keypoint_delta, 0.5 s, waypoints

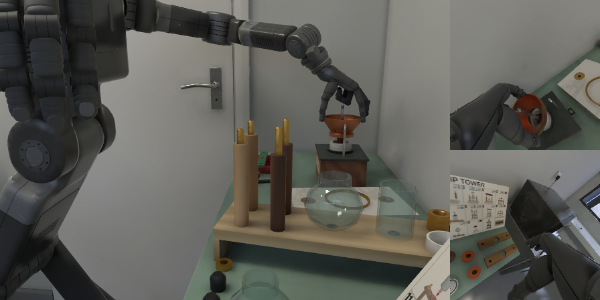R -110 28 279, 0 100 0, 36 0 -93, 96, tips 15 -12 123, 21 106 124, 4 106 125, -13 107 122, -28 104 102. L 304 191 1003, 0 100 0, -99 0 16, 87, tips 15 3 124, 24 -99 126, 6 -99 126, -10 -42 56, -22 -42 51. Base. Camera 377, -1 26 96, 100 3 0

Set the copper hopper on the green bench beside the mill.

R500500500 L500403499514499498485499503t500481502i499510502m500510501r500500501l500500500 B500500500
